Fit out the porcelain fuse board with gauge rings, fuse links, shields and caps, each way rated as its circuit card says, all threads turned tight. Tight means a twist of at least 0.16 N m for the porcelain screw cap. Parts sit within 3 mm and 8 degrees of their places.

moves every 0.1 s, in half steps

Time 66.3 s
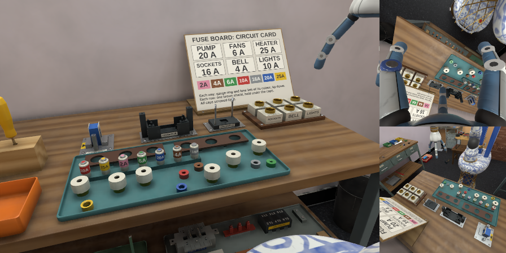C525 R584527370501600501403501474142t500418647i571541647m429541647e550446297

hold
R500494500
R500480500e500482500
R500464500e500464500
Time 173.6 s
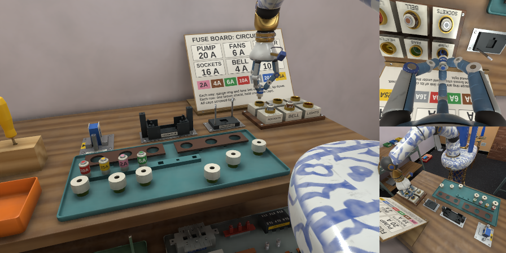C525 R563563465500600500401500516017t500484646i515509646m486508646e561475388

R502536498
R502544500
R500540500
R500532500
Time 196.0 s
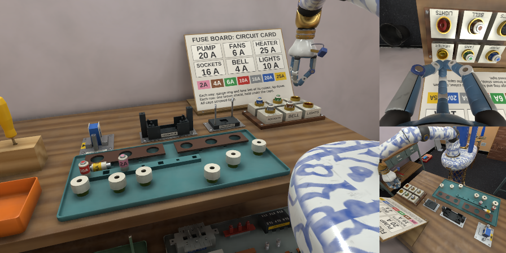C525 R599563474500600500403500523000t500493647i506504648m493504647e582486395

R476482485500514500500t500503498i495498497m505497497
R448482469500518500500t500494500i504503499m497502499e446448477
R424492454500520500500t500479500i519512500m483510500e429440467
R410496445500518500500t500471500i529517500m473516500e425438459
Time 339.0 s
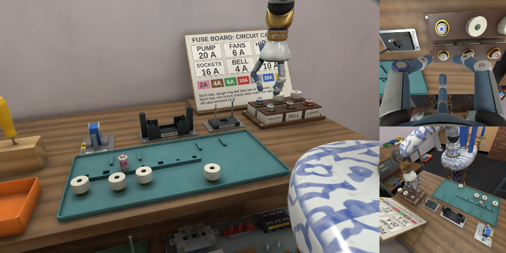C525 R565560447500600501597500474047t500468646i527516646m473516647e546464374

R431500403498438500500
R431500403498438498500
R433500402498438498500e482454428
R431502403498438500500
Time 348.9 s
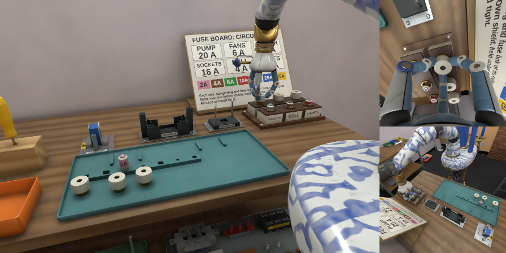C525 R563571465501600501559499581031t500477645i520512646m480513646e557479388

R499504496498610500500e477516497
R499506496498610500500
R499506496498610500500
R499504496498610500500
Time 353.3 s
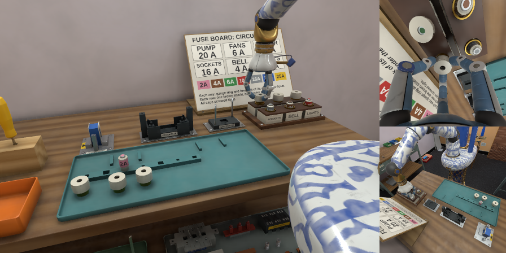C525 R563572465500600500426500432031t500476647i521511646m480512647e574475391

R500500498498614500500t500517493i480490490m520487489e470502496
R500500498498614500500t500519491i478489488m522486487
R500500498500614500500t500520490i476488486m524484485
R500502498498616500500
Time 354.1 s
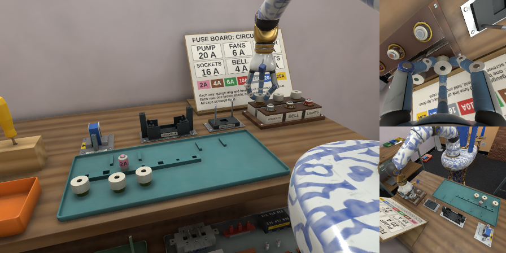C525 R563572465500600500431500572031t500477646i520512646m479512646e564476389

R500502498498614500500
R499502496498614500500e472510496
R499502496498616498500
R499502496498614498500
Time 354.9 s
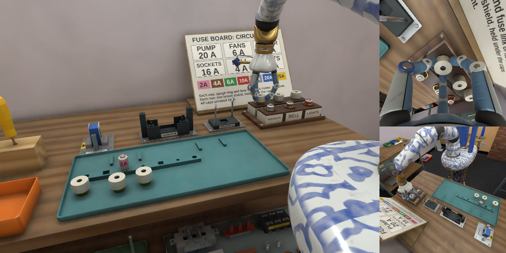C525 R563572465500600500584499554031t500477646i521512646m480513646e556480388

R501504496498614500500
R501504496498614500500
R499504496498616498500t500518492i476488487m522484487e479518499
R499504496498616498500t500509497i488494495m511491495
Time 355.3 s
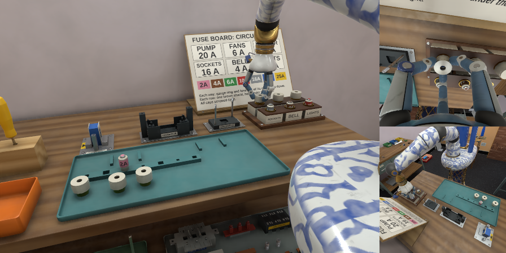C525 R563572465500600501597500474031t500477646i521511646m481512646e552483388

R499504496498614498500t500501500i499500500m500500501
R499504496498584500500t500499500i500501500m499501500
R501506496498542500500t500499499i500502500m498501500
Rt500499499i500502499m497501499
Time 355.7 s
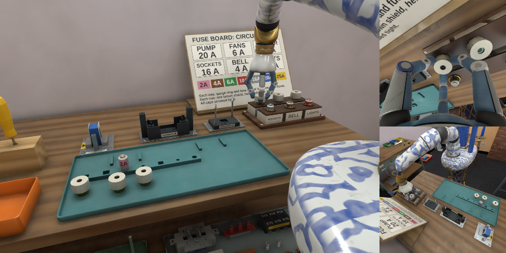C525 R563572465500600500573500432036t500474646i524512647m480514646e550485388

R502502498t500497500i501502500m496501500
Rt500495500i503503500m495502500
R500500500500492500500t500495500i503504500
R500500500500454500500t500497500i502502500m497501500
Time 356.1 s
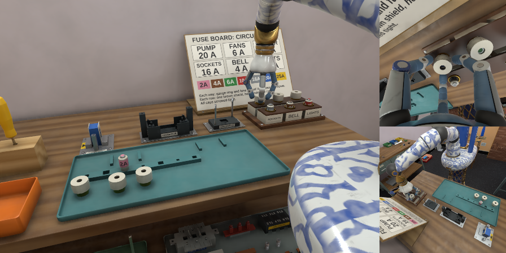C525 R563573464500600500574500433043t500470646i526515647m475515646e550485388

R500500500502412500500e504494501
R500498500502390502500
R500498500502386502500
R500498502500386502500
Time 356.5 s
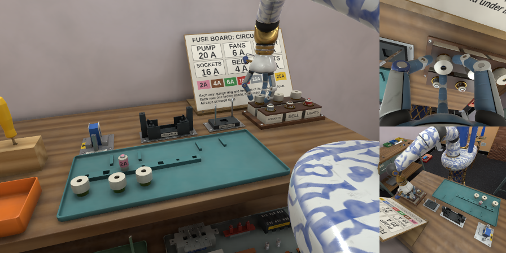C525 R563573465500600500600500508046t500469646i527515647m474515646e552482388

R500500500500386500500
R500498500502384500500
R500498500502384502500
R502498500500386502500e515492503
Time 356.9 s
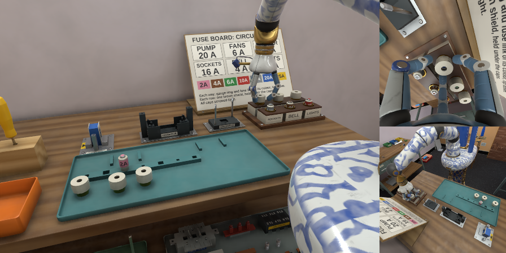C525 R563573464500600501569499573046t500469646i527515647m474515646e556480388

R500498500500388502500
R498498500500386500500
R500498500502386500500
R500500500500386500500
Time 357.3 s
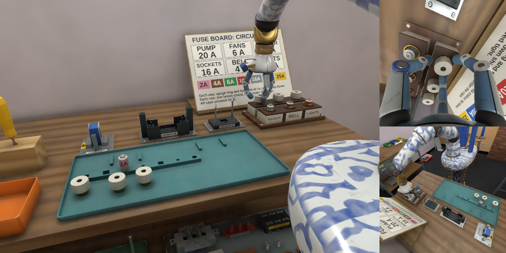C525 R563572464500600500483500599046t500469646i527515647m474515646e560478389

R500500500500386500500
R502498502500386502500
R500498500500386502500
R500498500502386500500
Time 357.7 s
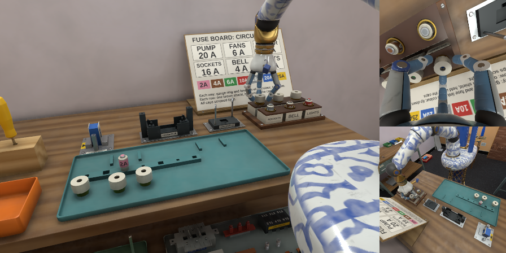C525 R563573465500600500416500554046t500469646i527515647m474515646e565476390

R500498500502386500500
R502498500500386500500e519498502
R500500500500386500500
R500500500500386500500
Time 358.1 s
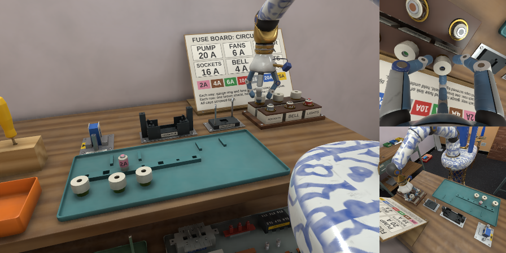C525 R563573464500600500403500475046t500469646i527515647m474515646e569476390

R500498500500386502500t500502500i498499500m502499500
R502498500500386502500t500504500i496498500m504497500
R500498500502394500500t500504500
R500498500502432500500t500504500i496498500m504498500
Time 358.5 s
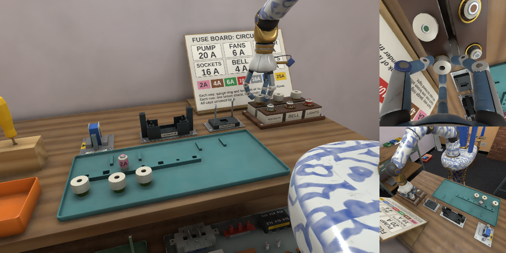C525 R563572464500600500448500414038t500473646i524514647m477513646e575475391

R500500500500472500500t500504500i496497500m504498500
Rt500502500i496497500m504498500
Rt500499500i496497500m500501500
R500500500500510500500t500506497i492495496m509495496
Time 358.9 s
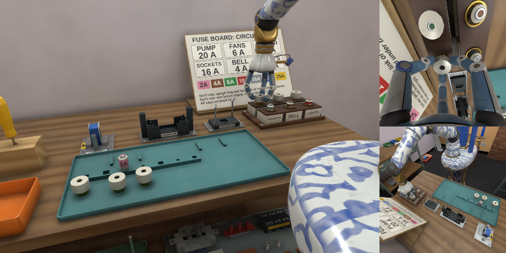C525 R563572464500600500453500412036t500473647i521512647m477513647e575475391

R500502500500548500500t500514494i483491491m518490491
R500502500500588500500t500515494i483491491m519489491
R500500500500610500500i483491491m518488491e470500496
R500500500500614500500t500515494i480490489m519487489
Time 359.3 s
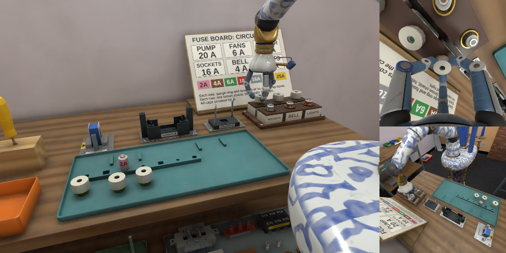C525 R563573465500600500410500457032t500476645i520511646m480513646e572475390

R500500498498614500500t500517493i478489488m521486488
R500500498498614500500t500518492i476489487m522485487
R500502498498614500500i477489487
R500502498498614498500
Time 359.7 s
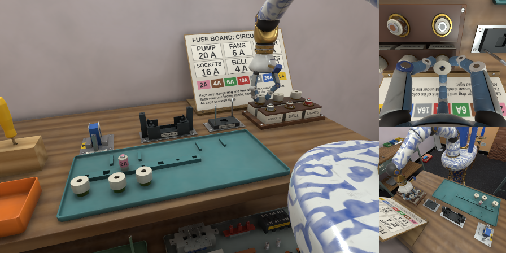C525 R563573465500600500407500537031t500476645i520511646m479512646e567476390

R500502498498614498500
R502502498498614500500
R501502496498614500500
R501502496498614498500e472510496
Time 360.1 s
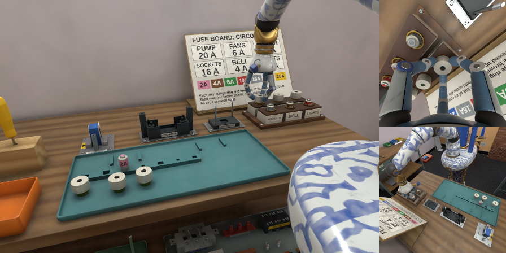C525 R563573465500600500464500593031t500477645i520512646m480513646e563477389

R499502496498614498500
R499502496498616498500t500516493i476488487m522483487
R499504496498616500500
R501504496498614500500
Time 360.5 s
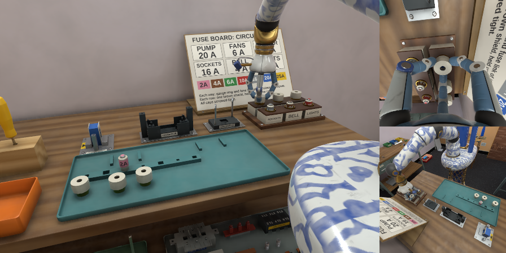C525 R563573465500600500535500594031t500477645i520512646m480513646e558479389

R501504496498614500500
R499504496498614498500
R499504496498614498500e475516497
R499504496498614498500
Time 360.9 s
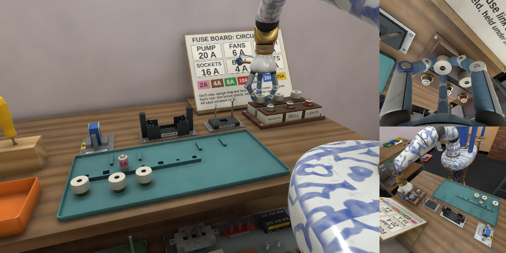C525 R563572465500600500596500528031t500476645i520511646m480513646e554482388

R499504494498616500500
R499504494498614500500t500513495i481492491m516487491
R499504496498614498500t500504499i493497498m506495498
R499506496498606498500t500500499i500501500m499500500
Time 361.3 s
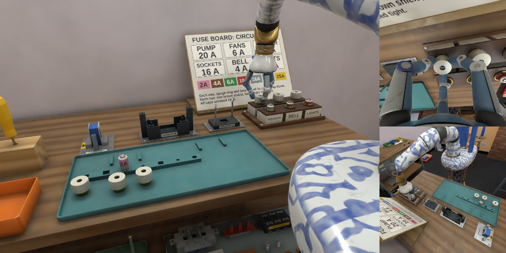C525 R563572465500600501590500457032t500476646i521511646m480513646e551484388

R499506496498568500500t500499500i501501500m499501500
R499506496498526500500t500499500i501502500m498501500
Rt500498500i500502500m497501500
Rt500497500i501502500m496502500
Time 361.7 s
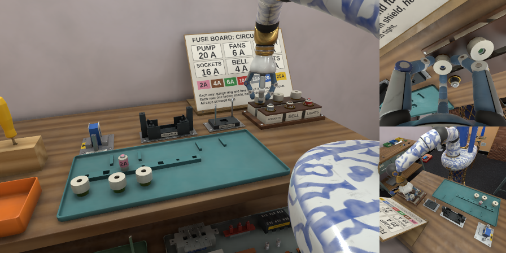C525 R563573465500600500573500432038t500473646i524513647m478514646e550485388

R500500500500500500500m497501500
R500498500500480500500
R500498500500436500500i502501500m498500500e502498498
R500498500502400502500t500499500i502501500
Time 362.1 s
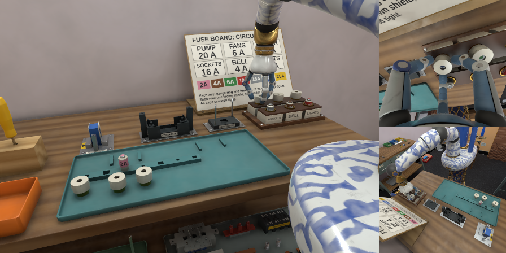C525 R563573465500600500585500448041t500471646i525514647m476515646e550485388

R500500500502388502500i502501500m498500500
R502500500500386502500i501501500
R500498500500384500500
R500498500502386500500
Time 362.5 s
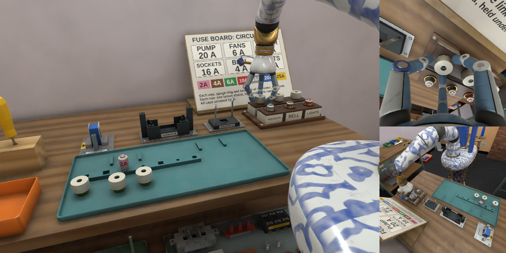C525 R563573465501600500593500537044t500470646i526515647m474515646e554482388

R500498500502386502500
R500498500500386502500t500499500
R500500500500386502500e515494503
R500498500500386502500t500499501
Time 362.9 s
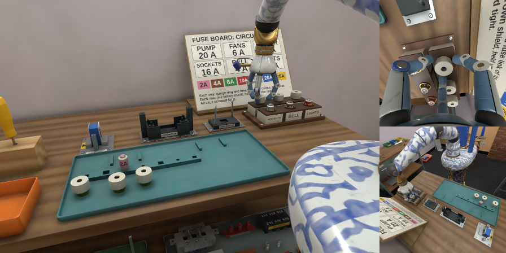C525 R563573464500600500536500593045t500469646i526515647m474515646e557480389

R500498500502386500500
R500498500502386500500
R500500500500386500500
R500498500500386500500
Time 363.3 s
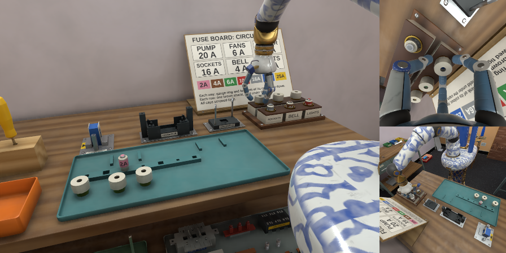C525 R563573464500600500455500590045t500469647i526515647m474515646e561478389

R500498502500386502500
R500498500500386502500
R500500500500386500500
R500500500502386500500
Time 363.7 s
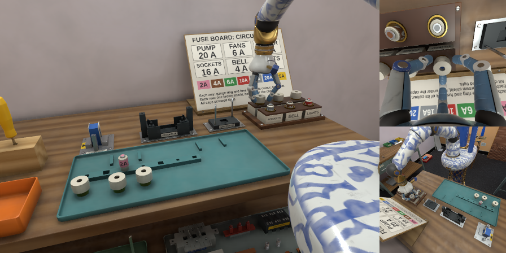C525 R563573465500600500404500528045t500469647i526515647m474515646e567476390

R500498500502386500500e517496502
R502498500500386500500
R500498500500388500500
R500498500500386502500t500506500i496498500m504498501
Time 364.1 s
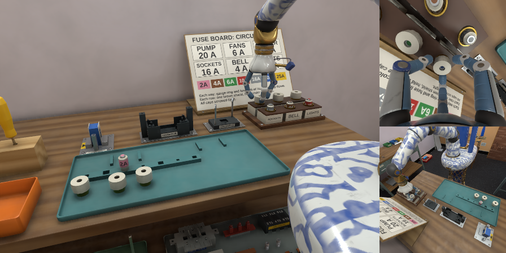C525 R563573465500600500414500448045t500469647i526515647m474515646e571476391

R500498500502386502500
R502500500502406500500t500506499i496498500m504498500
R500500500500450500500t500506500i496497500m505497500
Rt500501500i496498500m501499500
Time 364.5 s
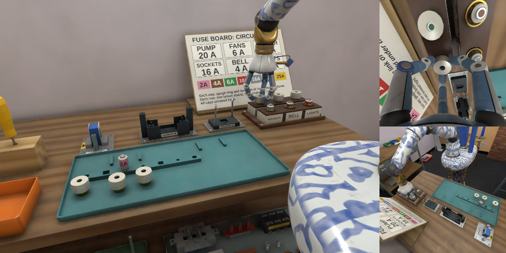C525 R563573465500600500453500412035t500475647i522513647m477513647e575476391

Ri496498500
R500500500t500509496i490495496m511494495
R500500500500520500500t500519491i480488489m523487488
R500500500500560500500t500527486i471483480m532482479
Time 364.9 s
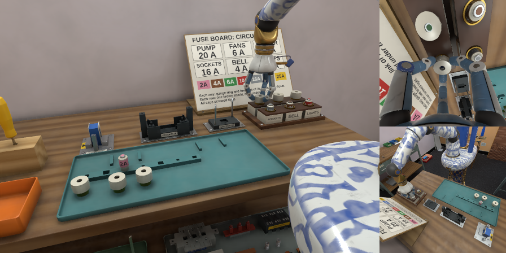C525 R563573465500600500444500417032t500476646i521511646m479513646e575476391

R500500500500594500500t500522489i475486484m526484484e474498496
R500500498500606500500t500523489i473486483m526483483
R500500498498608500500t500525487i470486481m527481481
R500500498498606500500t500525488
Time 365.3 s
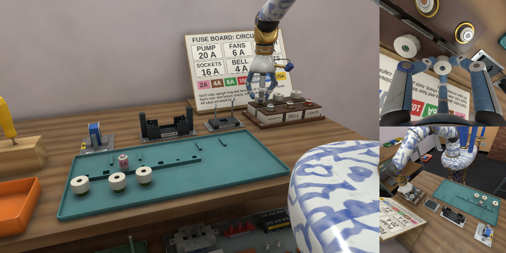C525 R563573465500600500402500478031t500476646i520510646m480513646e570476390

R500500498498608498500
R500500498500608498500m528481481
R500500498500608500500
R500500498498606500500
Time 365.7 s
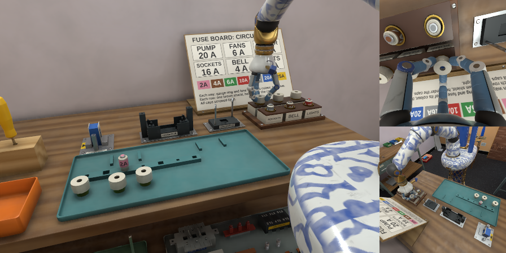C525 R563573465500600501415500553031t500477646i520511646m480513646e566476390

R500502498498606500500
R500502498498608500500e472508496
R499502496498608500500
R499502496498608498500
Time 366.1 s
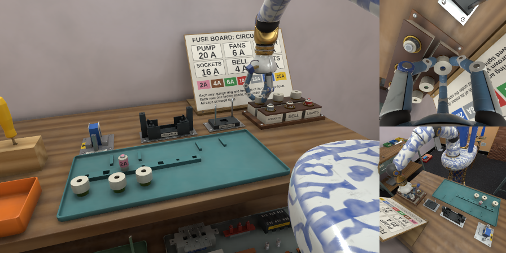C525 R563573465500600500468500595031t500477646i520511646m480513646e561478389

R499502496498608498500t500523488m527479481
R500502498498608500500
R500502498498608500500
R501502496498608498500
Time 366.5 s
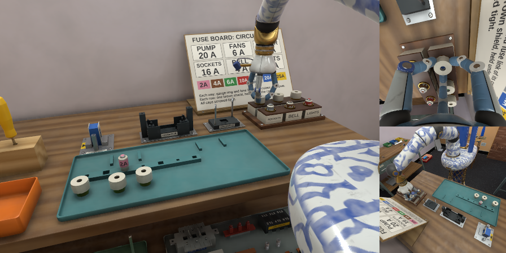C525 R563573465500600500552500585031t500477646i520512646m480513646e558480389

R499504496498608498500
R501504496498606500500
R501504496498606500500
R499504496498608498500e479516497
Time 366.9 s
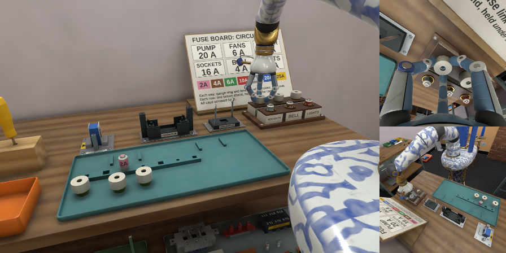C525 R563573465500600500594500534031t500477646i521511646m480513646e554482388

R499504496498608498500
R499504496498606500500
R501504496498602500500
R499504496498594498500i469487481m525478482
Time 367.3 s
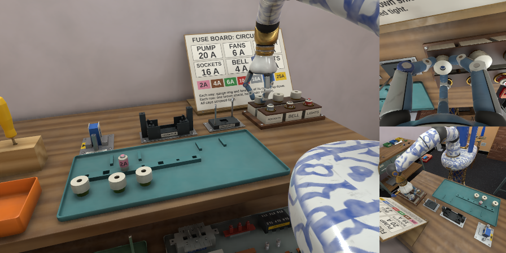C525 R563573465500600501591500460031t500477646i522509646m482514646e551484388

R499504496498572498500
R500504498498538500500i466491481m521476483
hold
Ri464493480m519474483
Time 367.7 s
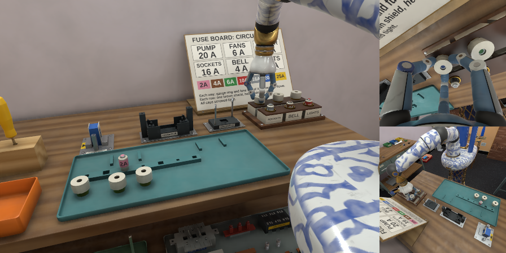C525 R563573465500600500574500433030t500477646i524508646m484515645e550485388

hold
Rt500514494i479494491m512484492
R502502498t500501500i498499500m501498500
Rt500499500i501500500m499500500
Rt500499500i500501500m498501500
Rt500499500i500502500
